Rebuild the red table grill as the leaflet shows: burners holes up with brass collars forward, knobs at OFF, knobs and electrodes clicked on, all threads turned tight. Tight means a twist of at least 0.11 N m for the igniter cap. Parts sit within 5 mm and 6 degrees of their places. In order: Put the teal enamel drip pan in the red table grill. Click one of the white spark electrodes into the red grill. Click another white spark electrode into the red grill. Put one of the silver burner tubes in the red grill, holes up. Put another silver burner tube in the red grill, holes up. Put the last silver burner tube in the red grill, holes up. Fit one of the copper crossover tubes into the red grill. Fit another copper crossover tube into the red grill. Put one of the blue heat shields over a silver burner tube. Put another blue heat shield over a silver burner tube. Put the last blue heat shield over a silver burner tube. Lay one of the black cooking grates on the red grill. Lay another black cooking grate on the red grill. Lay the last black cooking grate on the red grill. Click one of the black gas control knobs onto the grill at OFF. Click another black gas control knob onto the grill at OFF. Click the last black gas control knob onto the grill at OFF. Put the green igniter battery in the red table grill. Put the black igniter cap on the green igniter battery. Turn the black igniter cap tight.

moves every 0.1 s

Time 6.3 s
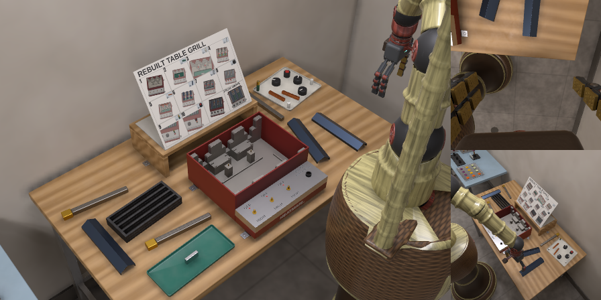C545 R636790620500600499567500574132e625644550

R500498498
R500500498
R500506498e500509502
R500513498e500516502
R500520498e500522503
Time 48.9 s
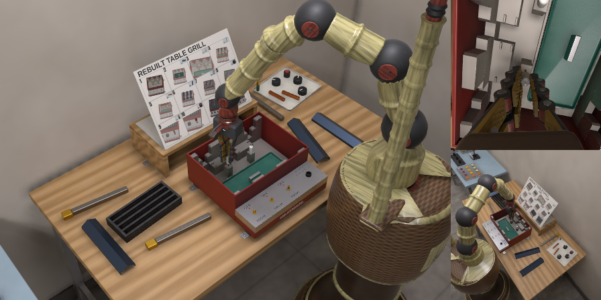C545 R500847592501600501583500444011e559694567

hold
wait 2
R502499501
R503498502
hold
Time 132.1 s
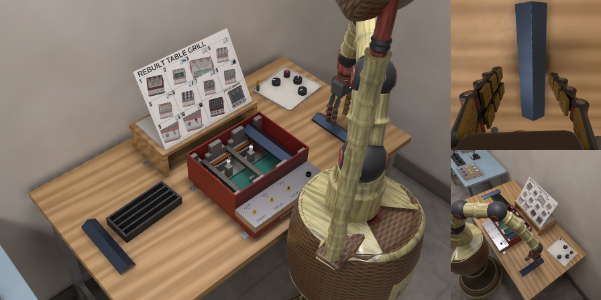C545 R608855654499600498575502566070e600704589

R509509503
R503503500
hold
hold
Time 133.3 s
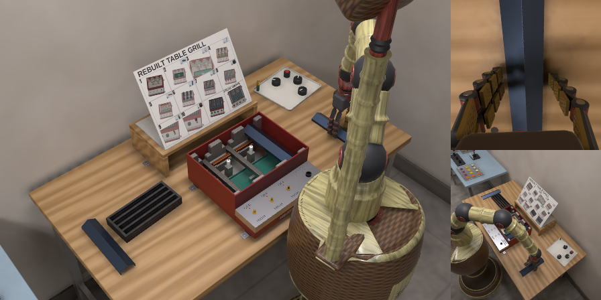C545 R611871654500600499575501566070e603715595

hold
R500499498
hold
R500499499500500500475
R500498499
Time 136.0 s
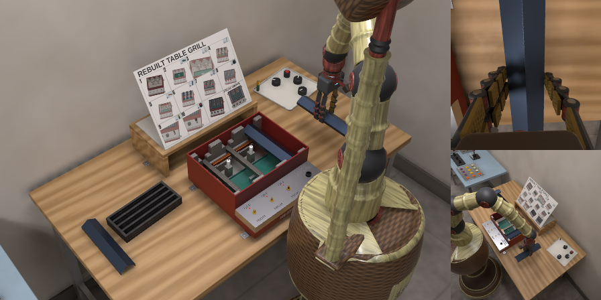C545 R589838640501600500576499565055e589687573

R450480466
R449483465
R448486465
R447489465
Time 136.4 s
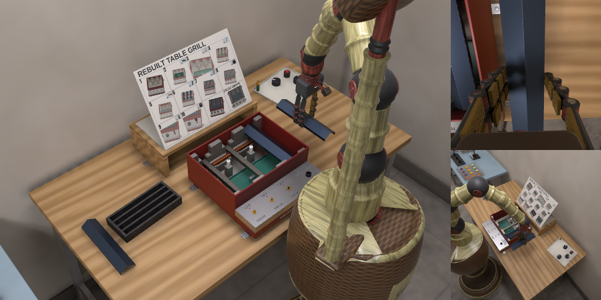C545 R568831626501600500576499565055e580680561

R447491464
R447493464
R447496464
R447497465
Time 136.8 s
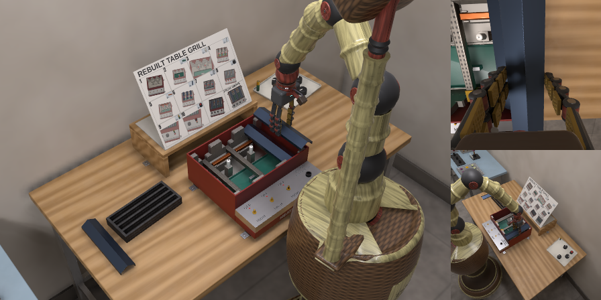C545 R546829611501600500576499565055e571677552

R447500465
R449501466
R456503470
R465504476
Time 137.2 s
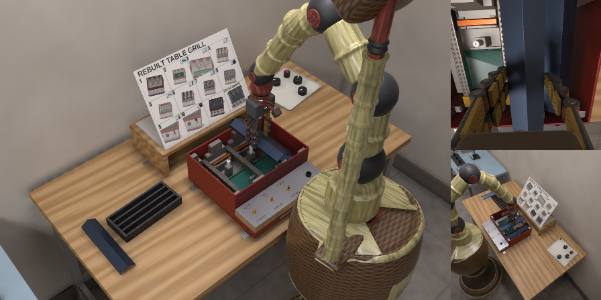C545 R525830597501600500576499565055e562677547

R477504484499500501500
R487504491
R495502496
R499499499500500500500
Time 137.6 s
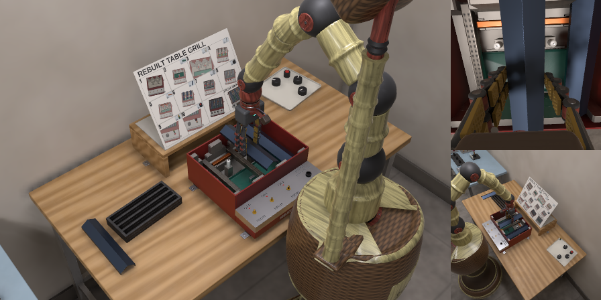C545 R518833592501600500576500565055e558678546

hold
hold
R501498499
hold
R502498500
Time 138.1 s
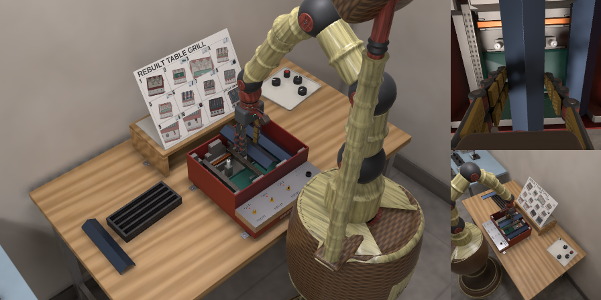C545 R518833592501600500576499566055e557678546

hold
R502498500
hold
hold
R501504500
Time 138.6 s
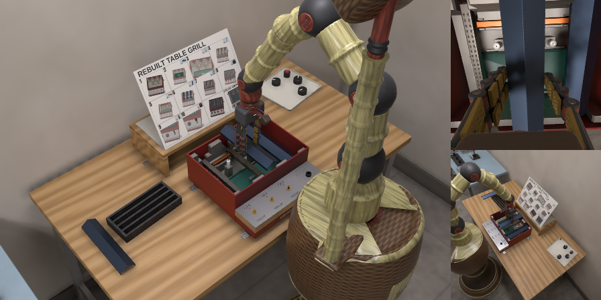C545 R518833593501600500576499565055e557678546

R501511500
R501520501
R500526501
R501526500
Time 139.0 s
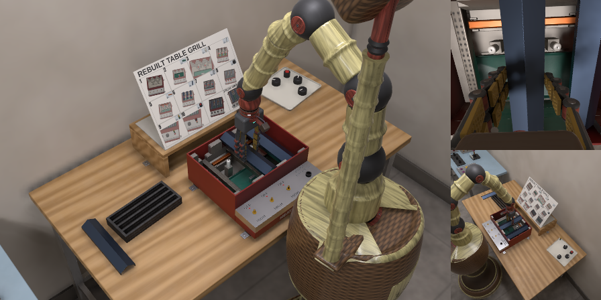C545 R518843593502600499576499565055e553683551

R501520499
R501512499
R501506499
R501502500
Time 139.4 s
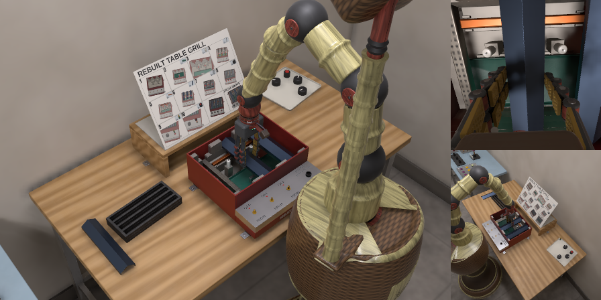C545 R518848593501600500576499566055e551687554

hold
hold
R501500499501500499510
hold
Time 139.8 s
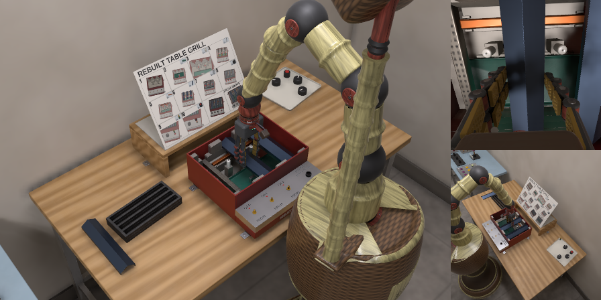C545 R518848593501600500575499566055e550687554

R502500499500500500500
hold
hold
hold
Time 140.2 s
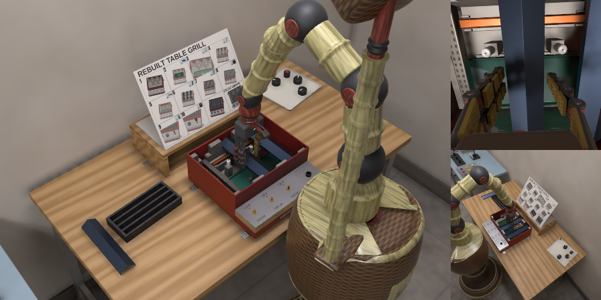C545 R518849593501600500575499566065e550688555

hold
hold
R501494500
R501486500
R499473499
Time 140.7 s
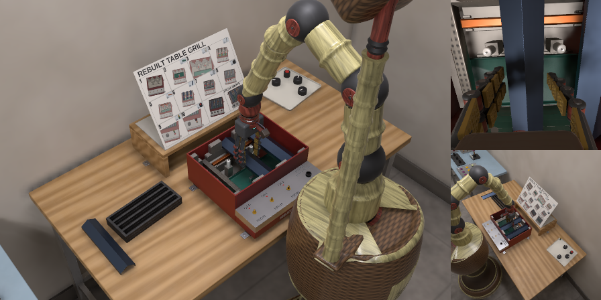C545 R518847593501600500575499566065e551686553

R495460496
R484457488
R469465478
R456478471
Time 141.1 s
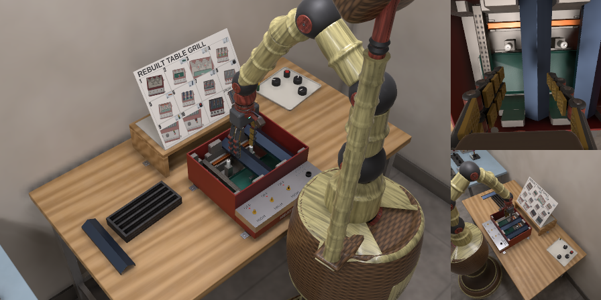C545 R511831588501600501575499566065e555678543

R449489467
R446496465
R447501464
R448504464
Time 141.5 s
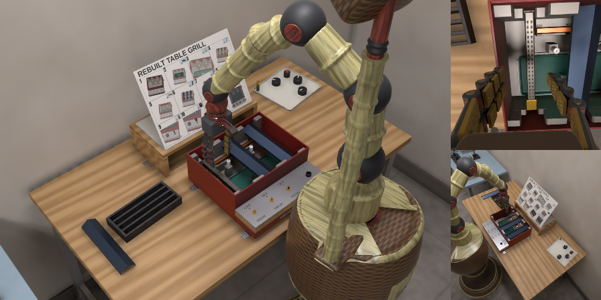C545 R489829574502600501575498566065e545679537

R449506464
R448508465
R448510465
R449512465
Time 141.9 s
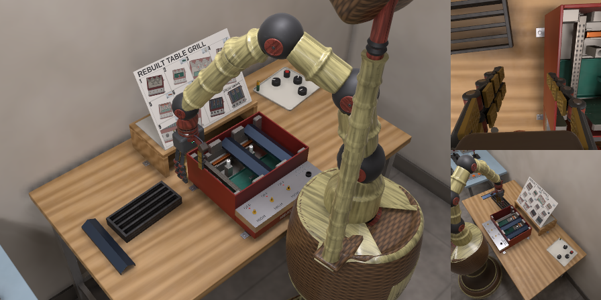C545 R467833559503600501575497566065e531685532

R449513465
R449513465
R449514465
R449515466499499502500
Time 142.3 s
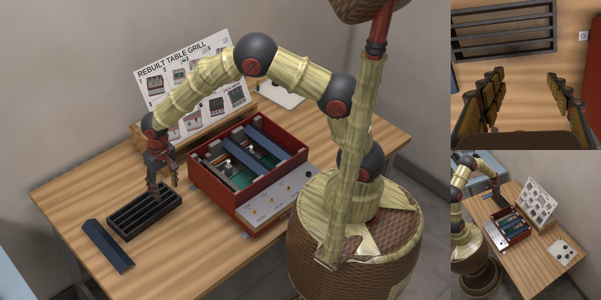C545 R446839545503600501575497566065e517695526

R450516466
R450517466
R450518466
R451519466
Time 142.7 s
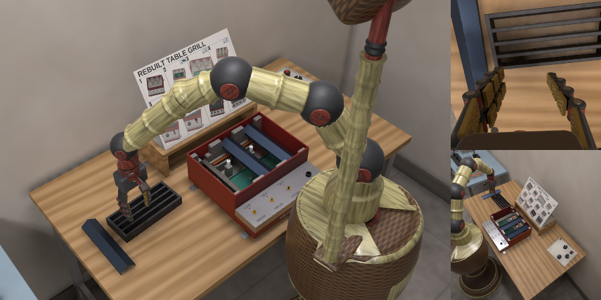C545 R424846530502600501575498566065e503708519

R452519467
R456518470
R464517474
R474514481
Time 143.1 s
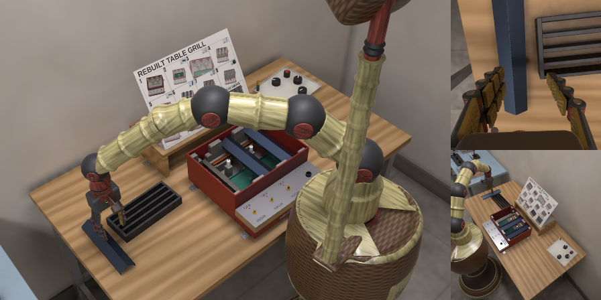C545 R405854518502600501575498566065e491724513

R484510489
R492506494
hold
hold
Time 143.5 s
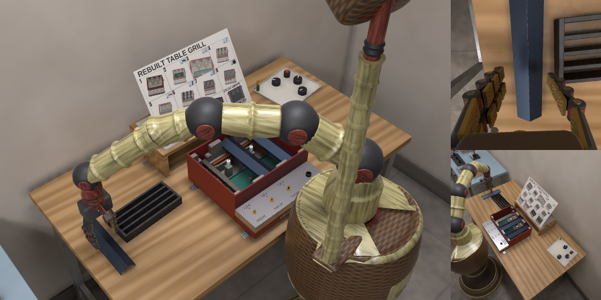C545 R401858514502600501575499566065e489730511

hold
hold
hold
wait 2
R502497501
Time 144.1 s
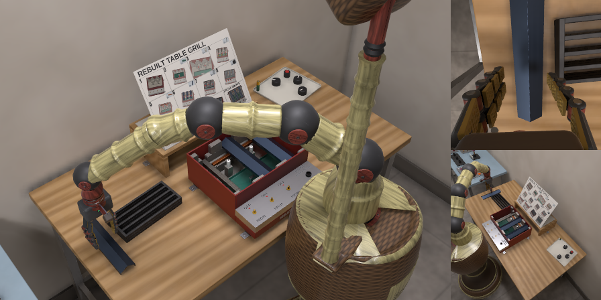C545 R400858514501600500575499566065e489730511

hold
hold
hold
R504501499
R506504498
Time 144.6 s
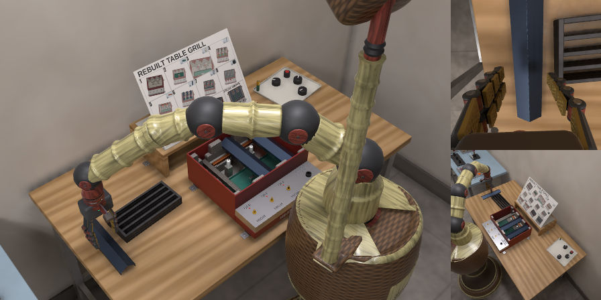C545 R401858515501600500575499566065e489730511

R507511497500501500500
R507516497
R505520499
R502519500
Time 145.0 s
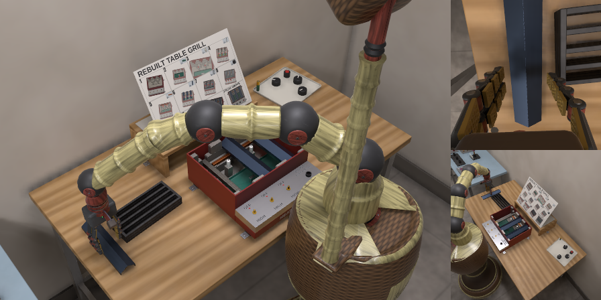C545 R403865513501600500576499566065e488733511

R501515500
R502512500
R501506500
R502503500
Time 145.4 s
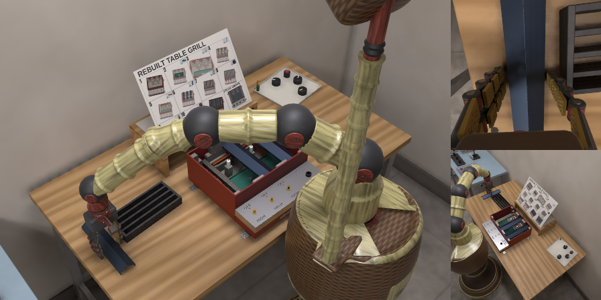C545 R403871514501600500576499566065e487738511

R501500500
hold
R502498500500500500480
hold
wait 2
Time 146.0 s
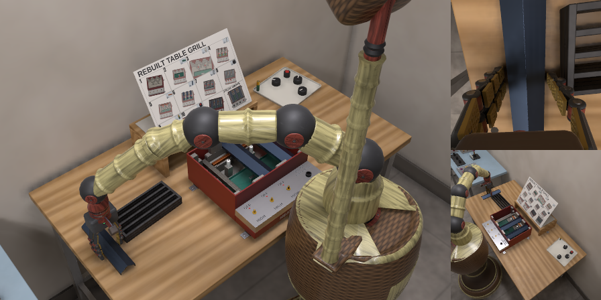C545 R403872513501600500576499566065e487738511

hold
hold
hold
hold
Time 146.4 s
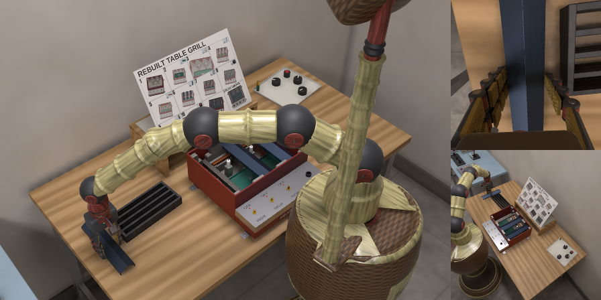C545 R403872513501600500576499566056e487738511

hold
hold
hold
hold
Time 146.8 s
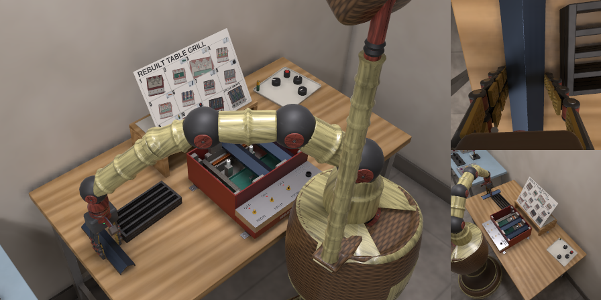C545 R403872513501600500576499566055e487738511

R501490500
R503480501
R508463505
R518452510
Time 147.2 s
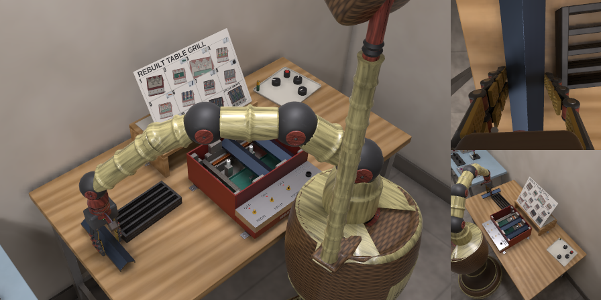C545 R404865514501600500576499566055e489732511

R529449517
R540456522
R545463526
R548469529
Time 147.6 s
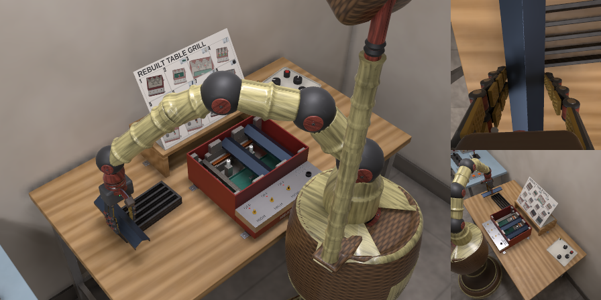C545 R418847523500600500575500566055e501711516

R550473530
R551476530
R552478530
R554480531
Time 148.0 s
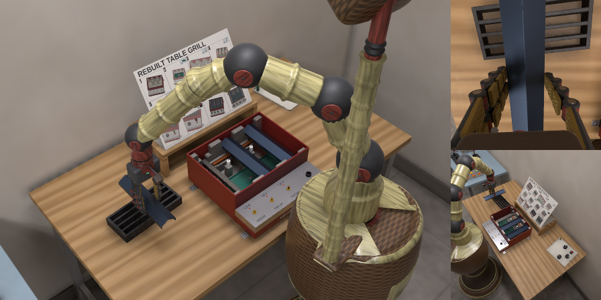C545 R439838536500600500576500566055e515695522

R554483531
R554485531
R554486532
R554488532
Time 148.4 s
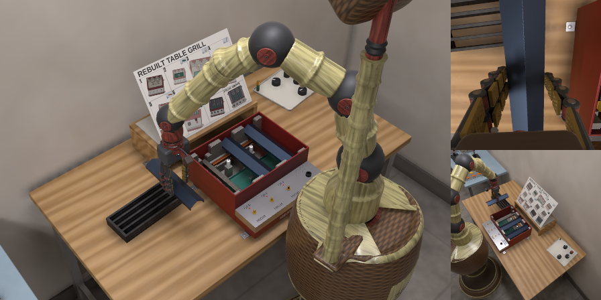C545 R461832549500600500576500566055e530685527

R555490532
R555492532
R555494532
R552497531
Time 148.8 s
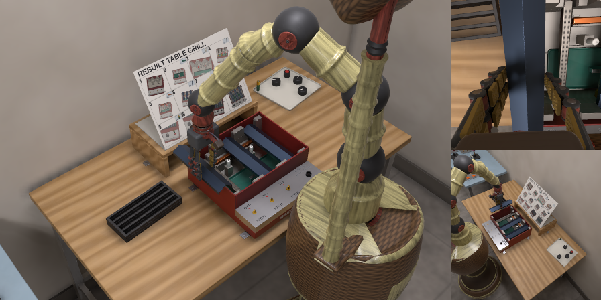C545 R483829562500600499576500566055e543679532

R546501527
R537505522
R524507514
R513506507
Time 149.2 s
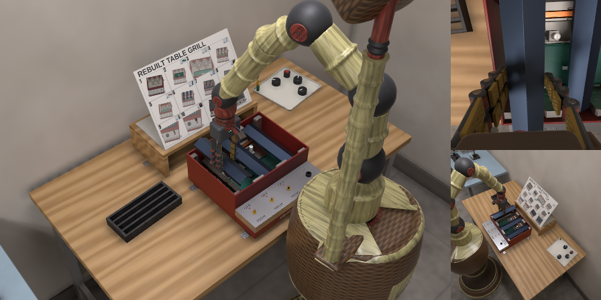C545 R498831572501600499576500566055e549678536

R506503502
R503500500
hold
hold
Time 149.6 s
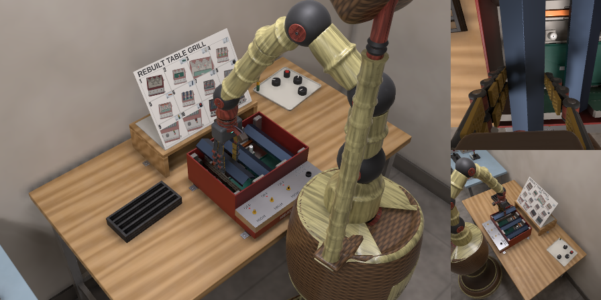C545 R500833572501600500575499566055e549678537

hold
R501504501
R500511500
R501520500
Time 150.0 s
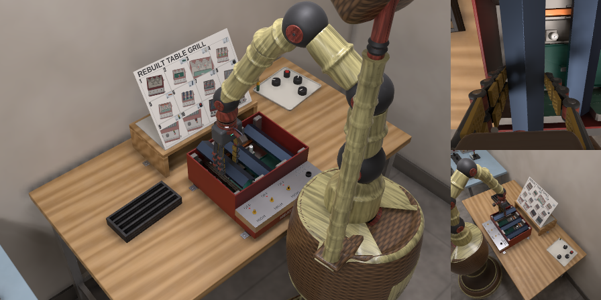C545 R499837572502600500576499566055e547680538

R501525501
R501525501
R502520500501500500500
R502513499
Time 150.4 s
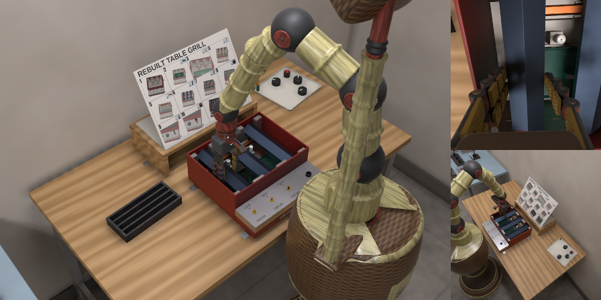C545 R499847572502600500575498566055e541686542

R501506499
R501501500
hold
hold
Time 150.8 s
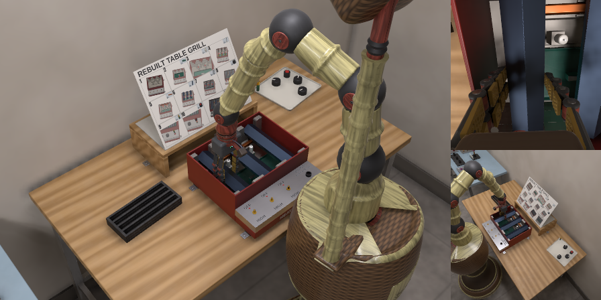C545 R499849572502600500575499566055e540687543

R501499500500500500510
hold
hold
hold
R502499500
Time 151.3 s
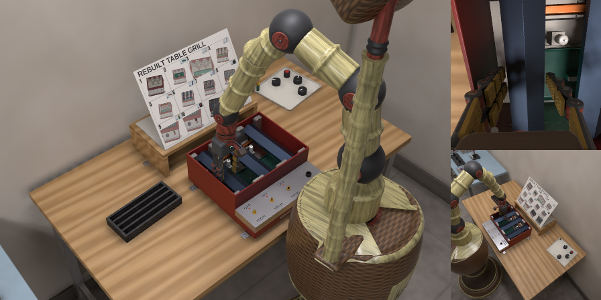C545 R499849572502600500575499566065e540688543

hold
R502497500
R501490500
R501479500
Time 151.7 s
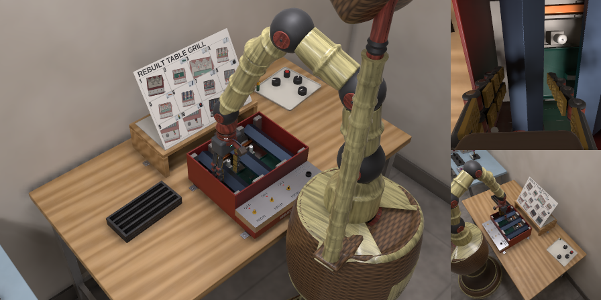C545 R499847572502600500575498566065e541687543

R499461499500505501500
R495447498500511500500
R483446494500517500500
R469454491500523500500
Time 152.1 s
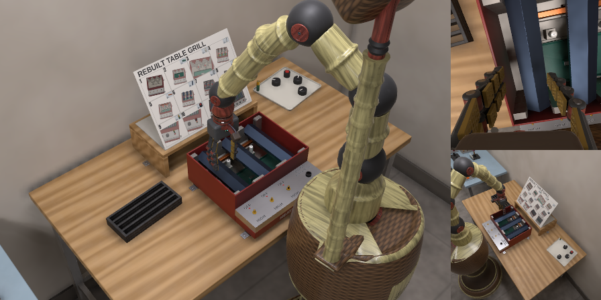C545 R495827570501600501586499551065e549677535

R454473488500527500500
R446491485499529500500
R445508484499530500500
R446515485500531500500
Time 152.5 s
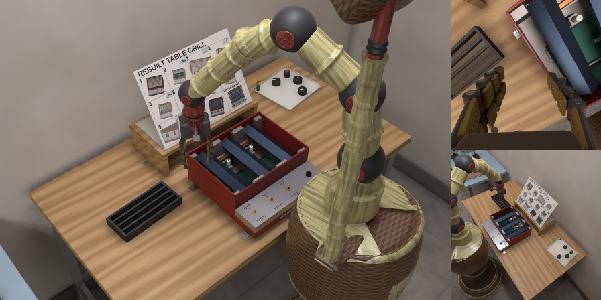C545 R472825565502600501599498510065e540679533

R449521485500531501500
R451524485500531502500
R453528485500531502500
R452531486500530502500
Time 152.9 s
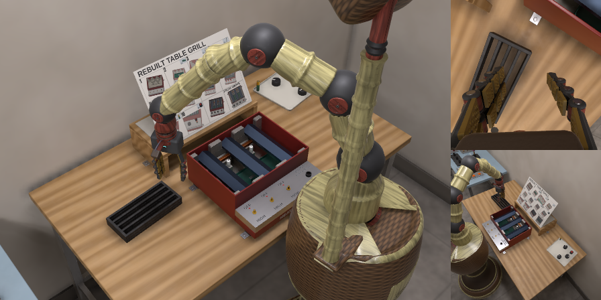C545 R451836558503600501594498466065e523691533

R452534486500529502500
R455535487500527502500
R461533488500522502500
R469528491500516502500
